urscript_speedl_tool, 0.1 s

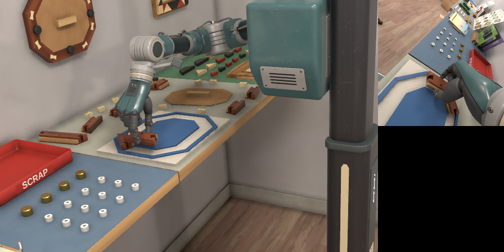R -169 519 1252, 5 100 7, -50 9 -86, 18, tips 15 25 124, 15 71 125, 6 45 62, -10 42 56, -22 42 51. Base. Camera 577, -4 38 93, 100 9 0

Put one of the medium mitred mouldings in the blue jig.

speedl(in_tool([-0.003, -0.005, 0.031, -0.09, -0.09, -0.07]), a=5)
rq_move(247)
set_thumb([0.000, 0.000, 0.000])
set_index([0.000, 0.000, 0.000])
set_middle([0.000, 0.000, 0.000])
set_ring([0.000, 0.000, 0.000])
set_little([0.000, 0.000, 0.000])
set_base([0.000, 0.000, 0.00])
